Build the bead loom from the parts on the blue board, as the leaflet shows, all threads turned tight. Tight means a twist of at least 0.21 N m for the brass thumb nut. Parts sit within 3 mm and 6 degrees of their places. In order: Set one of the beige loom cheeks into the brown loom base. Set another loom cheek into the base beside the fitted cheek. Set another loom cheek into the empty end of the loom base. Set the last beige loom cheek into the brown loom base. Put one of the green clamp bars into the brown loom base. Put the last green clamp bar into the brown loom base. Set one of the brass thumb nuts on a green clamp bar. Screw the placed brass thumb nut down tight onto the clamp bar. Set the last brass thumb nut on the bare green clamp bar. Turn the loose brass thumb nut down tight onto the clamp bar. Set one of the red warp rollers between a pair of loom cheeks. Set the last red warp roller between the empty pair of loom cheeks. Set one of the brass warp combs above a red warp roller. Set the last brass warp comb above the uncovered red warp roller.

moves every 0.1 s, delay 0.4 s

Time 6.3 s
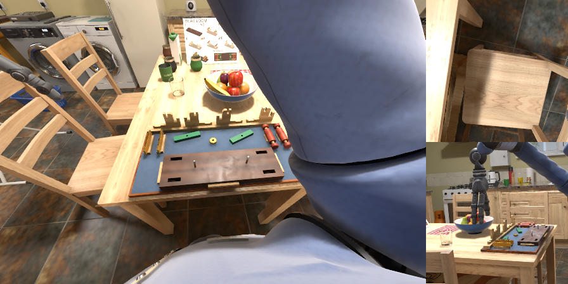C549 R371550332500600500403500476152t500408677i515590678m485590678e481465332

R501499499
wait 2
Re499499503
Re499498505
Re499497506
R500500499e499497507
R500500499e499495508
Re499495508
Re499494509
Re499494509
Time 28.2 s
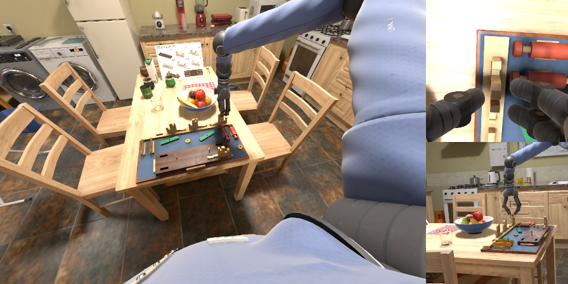C549 R514634427501600497524497403026t500475677i515523678m485523678e596504373

R499525499
R499527499
R499524498
R499518498
R500512499
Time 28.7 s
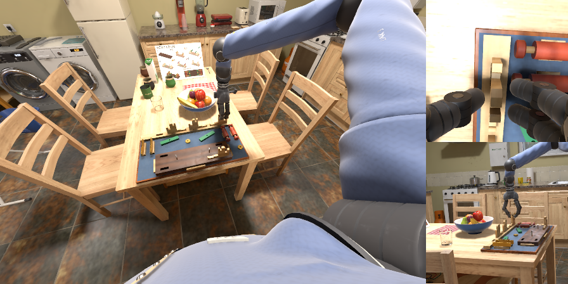C549 R514641427501600496524496403026t500475677i515523678m485523678e597511375

R500506499
R499502499
hold
hold
Rt500504500i500496500m500496500
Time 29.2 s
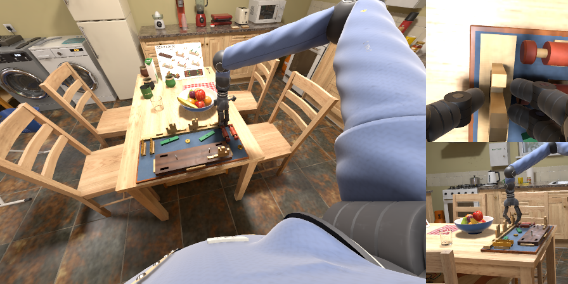C549 R514652427501600497524497403026t500475677i515523678m485523678e596519377

Rt500505500i500495500m500495500
Rt500505500i500495500m500495500
Rt500505500i500495500m500495500
Rt500505500i500495500m500495500
Rt500505500i500495500m500495500
Rt500505500i500495500m500495500
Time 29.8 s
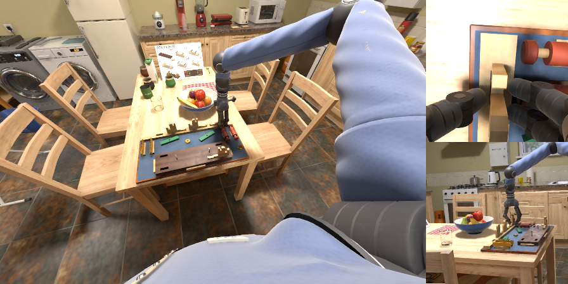C549 R513652427501600497524497403020t500478677i515520678m485520678e596519377

Rt500504498i500497499m500497499
Rt500511495i500492496m500492496
Rt500518491i500487494m500487494
Rt500519491i500486494m500486494
Ri500485494m500485494
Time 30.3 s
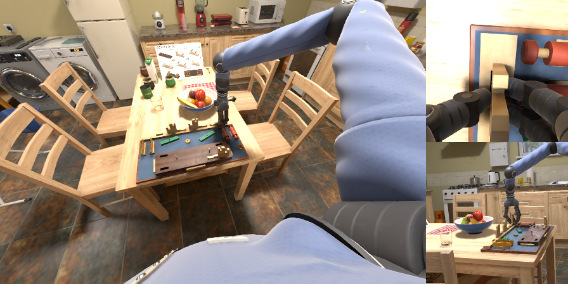C549 R513652427501600497524497403009t500484678i515515679m485515679e596519377

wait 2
R500494499
R500488499
R499482499
R499479497
R498481487e504490496
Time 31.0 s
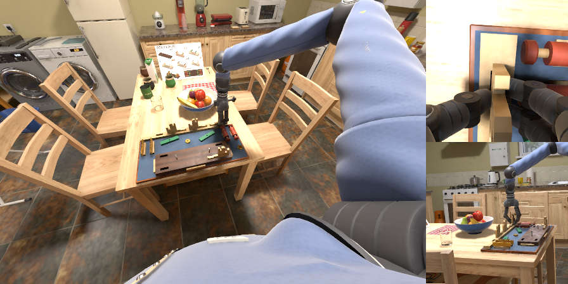C549 R513652427501600497524497403006t500485676i515514678m485514678e596519377

R496486474e507491495
R493491459e510495495
R491496447499500499500e509500497
R491498442498500499500e507501498
R491499442e505500498
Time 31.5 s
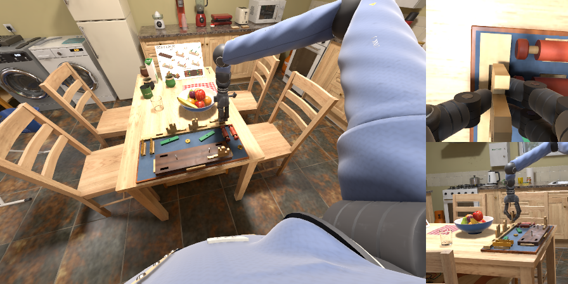C549 R513644425501600497524497403006t500485676i515514678m485514678e598515375

R491500443498500500500e503501499
R492501447498500500500e501502500
R494504460
R495508474498500500500
R497506487
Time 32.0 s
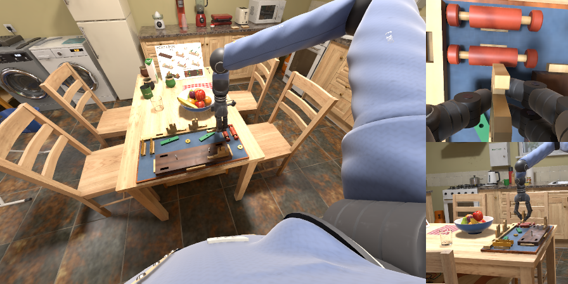C549 R509643399501600496524496403006t500485676i515514678m485514678e602512373

R499502495
hold
hold
R499500499
R498502500
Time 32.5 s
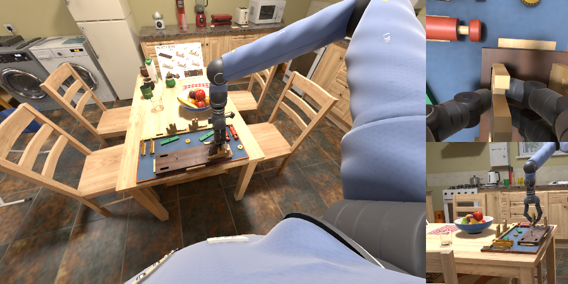C549 R506646381501600494524494403006t500485676i515514678m485514678e602514374

R498503500
R499503499
R500503499
R500503499
R499504499
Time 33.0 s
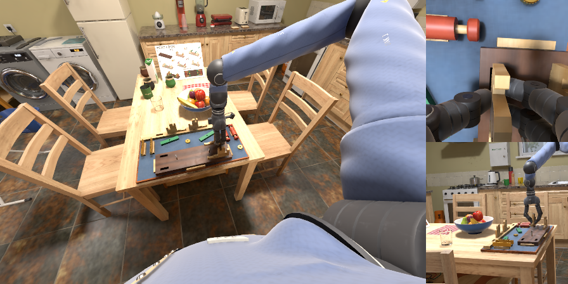C549 R506646381501600494524494403006t500485676i515514678m485514678e602515374

R499506499
R499506499
R499505499
hold
hold
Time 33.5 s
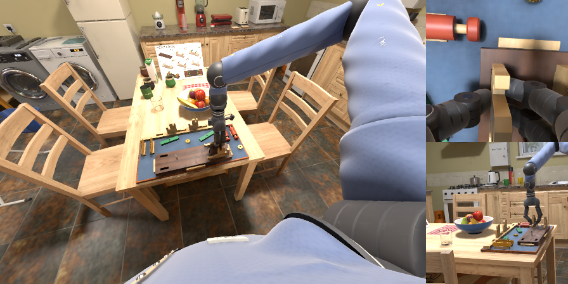C549 R506649381501600494524494403006t500485676i515514678m485514678e601516375

hold
Rt500509496i500493497m500492497
Rt500499500i500499500m500499500
Rt500499500i500501500m500501500
Rt500498500i500503500m500503500
Rt500497500i500504500m500504500
Rt500493500i500506500m500506500
Rt500492501m500505500
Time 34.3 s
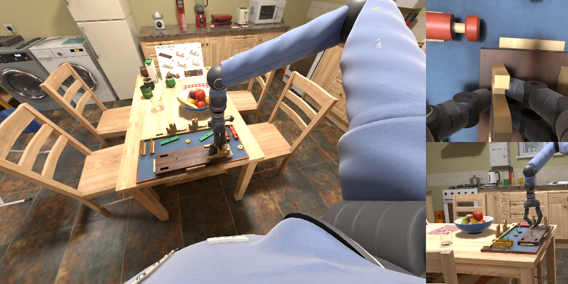C549 R506651381501600494524494403009t500483676i515515678m485515678e601518376

Rt500492501
Rt500497501
Rt500501500
R500491499
R500477499e502487495
R499462499t500499500i500502500m500502500e505477491
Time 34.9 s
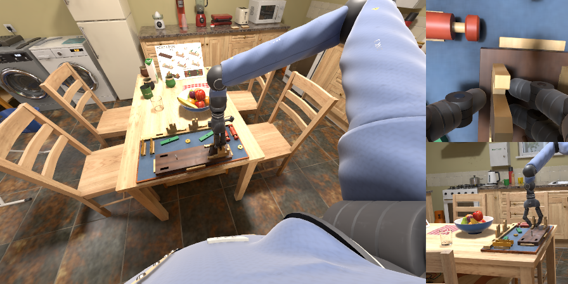C549 R506651381501600494524494403023t500476677i515521678m485521678e601518376

R499451498e507473488
R496449502m500501500e504472488
R490453509e497476492
R479467519500500499500e482484501
R468485530e468495510
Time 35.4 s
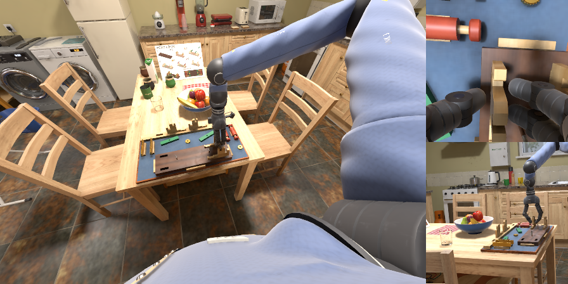C549 R506643381501600494524494403023t500476677i515522678m485522678e602512373

R459496537501500500500e457501514
R458500538e457502513
R459499538502500500500
R459498537
R460502536502500501500
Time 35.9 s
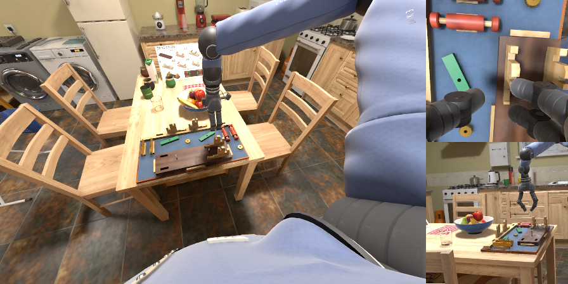C549 R498623389501600494524494403026t500475677i515524678m485523678e596501372

R465509532
R476517523e471513508
R488525510502500500500
R497522501
R501511498
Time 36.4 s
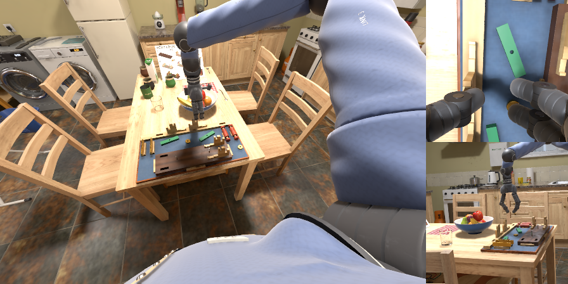C549 R476624410502600495524495403026t500475677i515524678m485523678e572502378

hold
hold
hold
R500506499501500501500
R500514499
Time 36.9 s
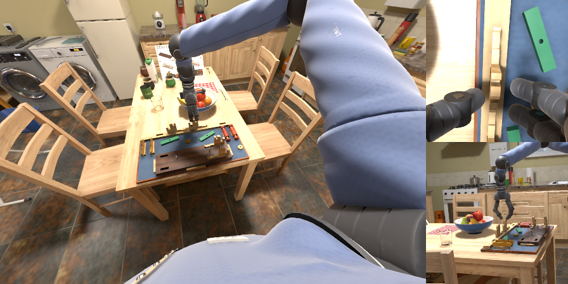C549 R470633416502600496524496403026t500475677i515524678m485523678e564508381

R500522499
R499526499
R500527498
R500524499
R500519498e499512503
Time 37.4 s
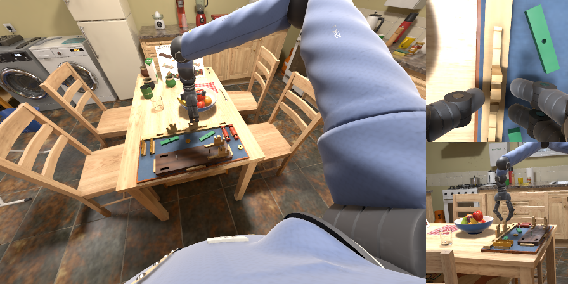C549 R470636416500600497524497403026t500475677i515524678m485523678e565510382

R499513498
R499507499
hold
R500500499
Rt500505500i500496500m500496500
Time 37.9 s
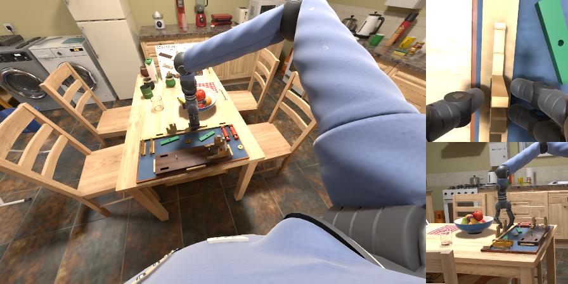C549 R470650416500600497524497403026t500475677i515524678m485523678e563518384

Ri500495500m500495500
Rt500505500i500495500m500495500
Rt500505500i500495500m500495500
Rt500505500i500495500m500495500
Rt500505500i500495500m500495500
